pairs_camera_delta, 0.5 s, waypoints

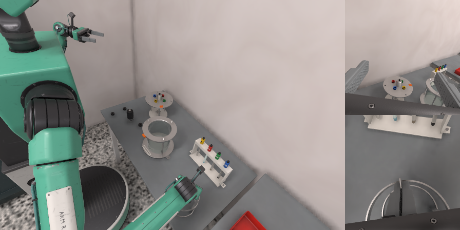R 86 334 784, 20 31 93, 85 43 -32, 1. L -453 -470 990, 98 18 8, -6 65 -76, 110. Base. Camera 895, 12 -73 -67

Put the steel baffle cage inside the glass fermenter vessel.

R: position x=+4 y=-46 z=-37 rotation rx=+0.9 ry=-4.2 rz=-4.2 grip=-1 | L: position x=+0 y=+0 z=+0 rotation rx=+0.0 ry=+0.0 rz=+0.0 | base forward=+0 left=+0 turn_left=+0.0
